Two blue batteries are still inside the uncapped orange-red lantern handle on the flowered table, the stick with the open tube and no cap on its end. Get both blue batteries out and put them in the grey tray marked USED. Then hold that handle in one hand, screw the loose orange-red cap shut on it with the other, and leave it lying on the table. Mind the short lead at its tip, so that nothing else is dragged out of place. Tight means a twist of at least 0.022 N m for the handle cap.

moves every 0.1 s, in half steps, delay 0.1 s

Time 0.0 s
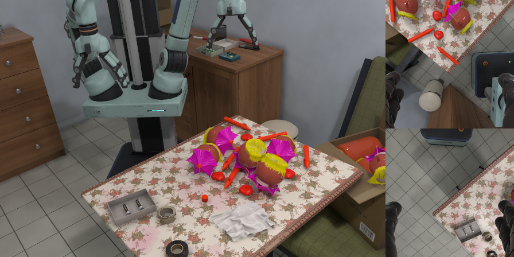C530 R408622555500600500600500491152t500408677i515590678m485590678e376589629 L530613611500600500400500509152t500592677i515409678m485409678e495559692

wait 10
R500494500e500494500 L500494500
R500480500e500480500 L500480500e500480500
R500464500e500466500 L500464500e500464500
R500452500e505464496 L498452501e500458500
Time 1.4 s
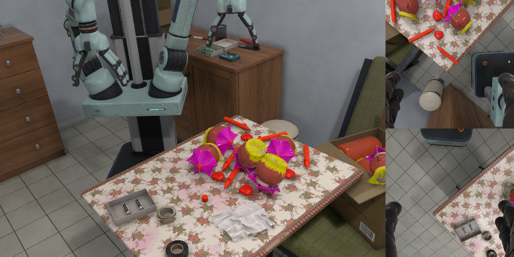C530 R408617555500600500600500491152t500408677i515590678m485590678e377585629 L530609611500600500400500509152t500592677i515409678m485409678e495555692

R500448500e509470492 L500448500e502458499
R500452500e508470494 L500452500e500458497
R500462500e498456501 L500462500e500458500
R499478498e489452509 L498478501e500466503
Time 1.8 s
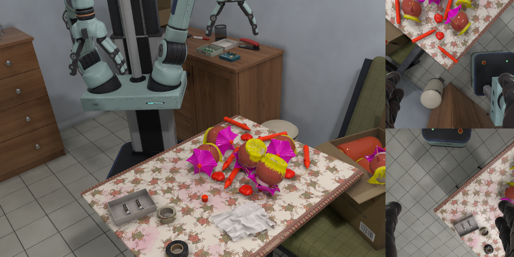C530 R408607555500600500600500491152t500408677i515590678m485590678e378577629 L530599611500600500400500509152t500592677i515409678m485409678e495546691

hold
hold
R500500500
hold
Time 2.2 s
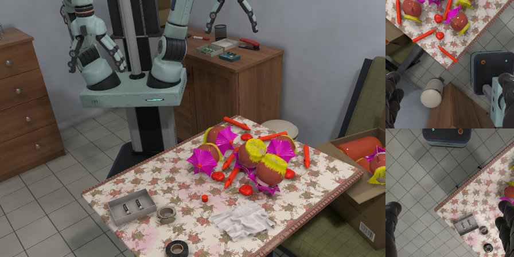C530 R408607555500600500600500491152t500408677i515590678m485590678e377574629 L530598611500600500400500509152t500592677i515409678m485409678e495544692

hold
Rt500504500i500497500m500497500 L498506491t500496500i500504500m500504500
Rt500507500i500493500m500493500 L495514481t500493500i500508500m500508500
Rt500510500i500490500m500490500 L488530461497498500500t500490500i500510500m500510500
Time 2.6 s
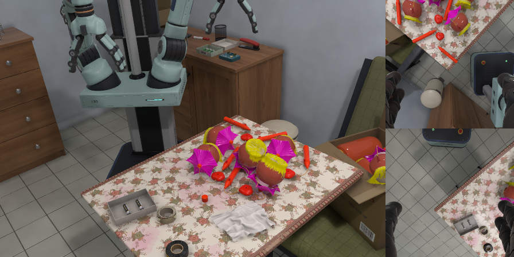C530 R408606555500600500600500491152t500412677i515587679m485587679e377574629 L530599610500600500400500509152t500588677i515414678m485414678e496544690

Rt500510500i500489500m500489500 L481546440t500489500i500510500m500510500
Rt500509500i500490500m500490500 L477558425494498499500t500491500i500510500m500510500
Rt500507500i500490500m500490500 L474562418494498499500t500492500i500511500m500511500
Rt500506499i500490499m500490499 L474564418494498499500t500494500i500511500m500511500
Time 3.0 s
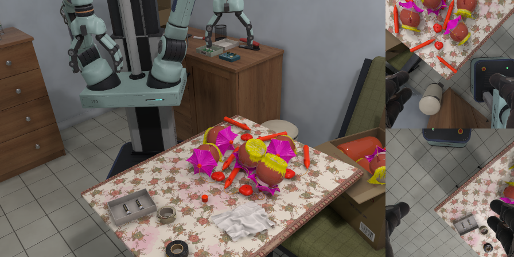C530 R408607555500600500600500491127t500424677i515574679m485574679e377574629 L525611595500600498400500507127t500576677i515427678m485427678e499546681

Rt500506499i500490499m500490499 L475564417493498498500t500494500i500511500m500511500
Rt500507500i500489500m500489500 L475564417492496499500t500494500i500511500m500511500
Rt500508500i500489500m500489500 L474564418492496499500t500493500i500511500m500511500
Rt500508500i500489500m500489500 L474564418493498501500t500492500i500511500m500511500
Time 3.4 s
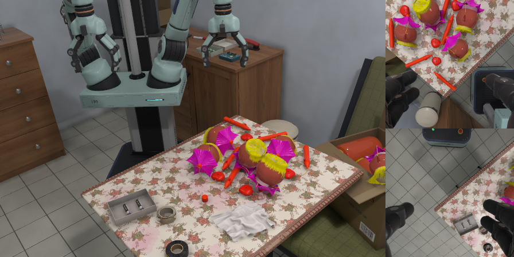C530 R408606555500600500600500491107t500432677i515561678m485561678e377574629 L520625577501600494400501505106t500569677i515440678m485440678e501549668

Rt500508500i500488500m500488500 L475564417493498501500t500492500i500511500m500511500
Rt500508500i500488500m500488500 L475564417492498499500t500491499i500512498m500512498
Rt500509500i500488500m500488500 L475564417493498498500t500491499i500512493m500512493
Rt500509500i500488500m500488500 L475562417493496498500t500491499i500512488m500512488
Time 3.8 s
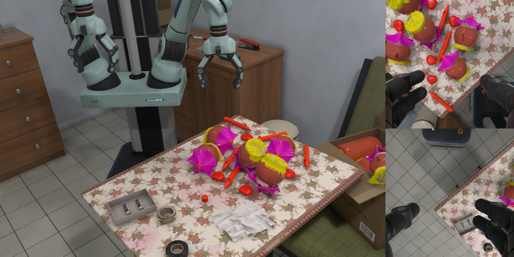C530 R408606555500600500600500491083t500441677i515547678m485547678e377574629 L515638559501600491400501503082t500558676i515454676m485454676e503555653

Rt500509500i500488500m500488500 L475564417492496499500t500491500i500511485m500511485
Rt500509500i500488500m500488500 L475564417492498499500t500491497i500510488m500510488
Rt500510500i500488500m500488500 L478564417492498499500t500490492i500509493m500509493
Rt500511500i500488500m500488500 L477564415t500489487i500503497m500503497e499552430
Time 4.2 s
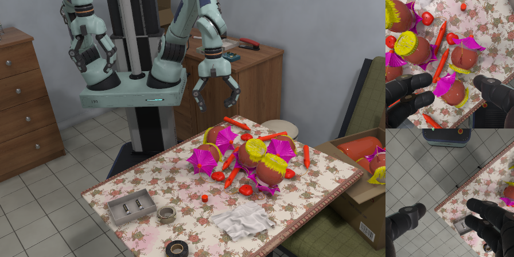C530 R408606555500600500600500491058t500452677i515533678m485533678e377574629 L509652542502599487400502501056t500547673i515468661m485468661e502564637

Rt500512500i500495500m500495500 L475564417494496499500t500489485i500503499m500503499
Rt500512500i500495500m500495500 L475564417492496499500t500489490i500503500m500503500
Rt500512500 L475564417492498499500t500491494
Rt500511500 L476564418493498498500t500499503i500501500m500501500
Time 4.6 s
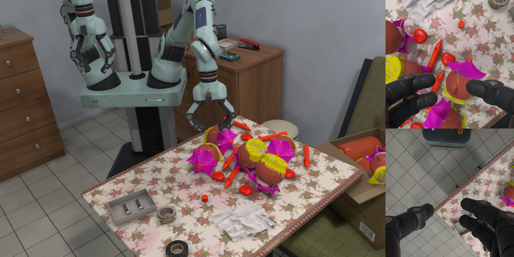C530 R408606555500600500600500491037t500467677i515526678m485526678e377574629 L504666524502599484400502499039t500533659i515472660m485472660e500577622

Rt500502499i500497499m500497499 L477564415493496498500t500502503i500503499m500503499
Rt500501500i500499500m500499500 L475564414492498499500t500503500i500501500m500501500
Rt500502500 L477564415492498499500t500498497
Rt500505500i500499500m500499500 L478562420
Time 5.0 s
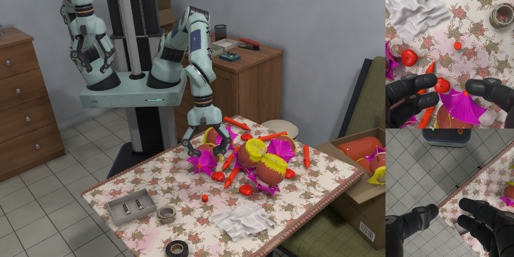C530 R408606555500600500600500491031t500471676i515524678m485524678e377574629 L499680506503598480400502497039t500534660i515473660m485473660e494594607

Rt500501500i500501500m500501500 L478556427493498498500
Rt500501500 L482546437493496498500t500496500
Ri500501500m500501500 L489534452t500497499i500501499m500501499
L493522470t500498500i500499500m500499500
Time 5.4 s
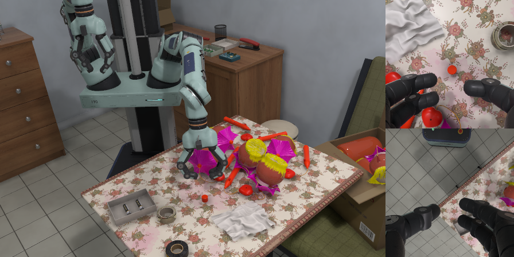C530 R408606555500600500600500491029t500474676i515525678m485525678e377574629 L495690493504597478400503495035t500530659i515473660m485473660e485613597

L497510484497500500500t500499500
Li500499501m500499501
hold
hold
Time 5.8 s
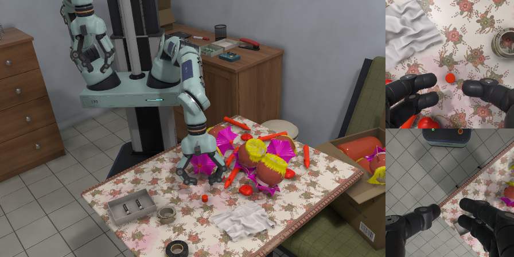C530 R408606555500600500600500491029t500474676i515525678m485525678e377574629 L494691491504597477400503495035t500529659i515472660m485472660e484616595

hold
L500506500
L500518500
L499536498
L499548498503500500500
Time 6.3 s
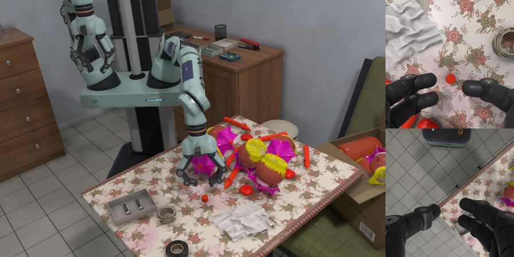C530 R408606555500600500600500491029t500474676i515525678m485525678e377574629 L494694491504597477400503495035t500529659i515472660m485472660e484618595

L499554498
L497554500
L499544498500500500500
L499532498
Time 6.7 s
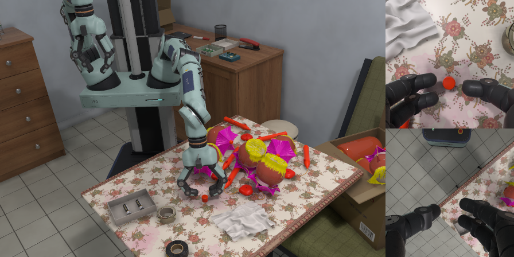C530 R408606555500600500600500491029t500474676i515525678m485525678e377574629 L494705491504598478400503495035t500529659i515472660m485472660e483626594

L500522500
L500512500
hold
L498510501
